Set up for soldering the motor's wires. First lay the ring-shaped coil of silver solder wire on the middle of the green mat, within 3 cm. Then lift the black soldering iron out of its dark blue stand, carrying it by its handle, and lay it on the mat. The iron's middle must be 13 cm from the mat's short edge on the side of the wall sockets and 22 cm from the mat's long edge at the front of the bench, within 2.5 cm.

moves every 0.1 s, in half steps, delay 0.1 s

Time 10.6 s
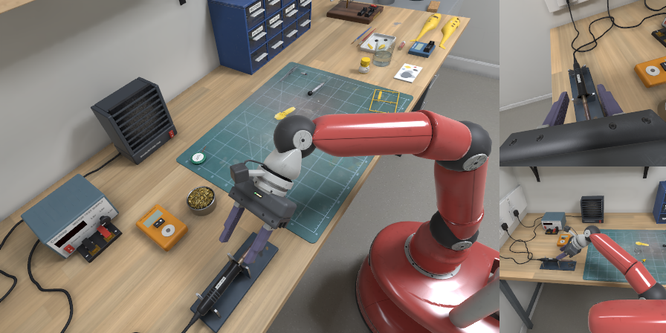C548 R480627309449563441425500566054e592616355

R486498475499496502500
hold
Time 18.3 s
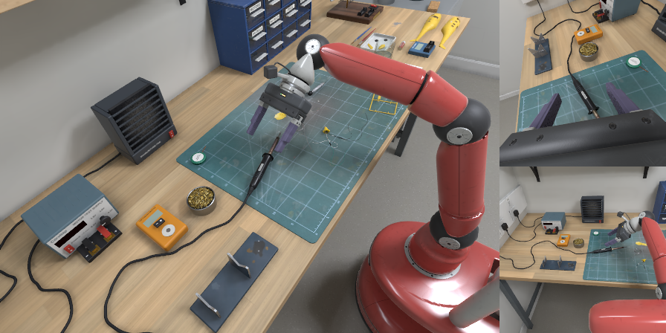C548 R496625378444564447431500572084e602614371

hold
hold
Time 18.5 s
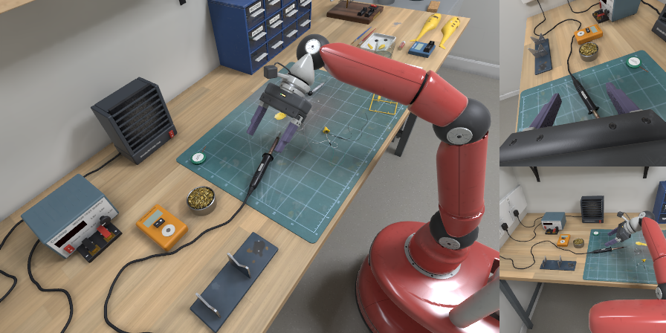C548 R496625378444564447431500572084e602614371

hold
hold
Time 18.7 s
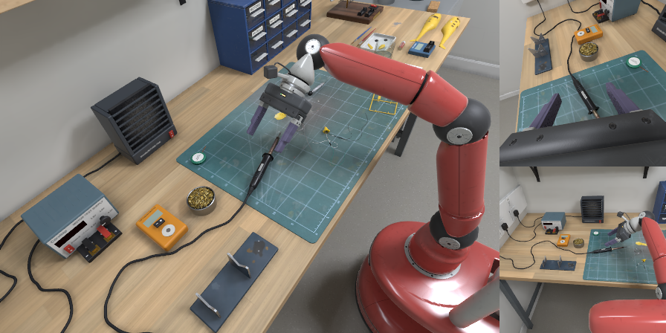C548 R496625378444564447431500572084e602614371

done
